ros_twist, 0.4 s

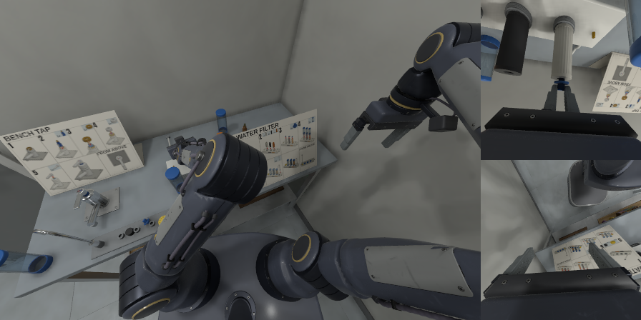R 315 -372 394, 0 0 -100, 0 100 0, 110. L 546 227 188, 74 41 -54, -48 88 1, 13. Base. Camera 45 -7 720, 59 -4 -80, -7 -100 0

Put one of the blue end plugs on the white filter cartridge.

right_twist: {linear: {x: 0.001, y: 0.001, z: 0.000}, angular: {x: 0.00, y: 0.00, z: 0.00}}
right_gripper: {position: 0.110}
left_twist: {linear: {x: -0.001, y: 0.002, z: -0.007}, angular: {x: -0.01, y: 0.01, z: -0.45}}
left_gripper: {position: 0.000}
cmd_vel: {linear: {x: 0.000, y: 0.000}, angular: {z: 0.000}}
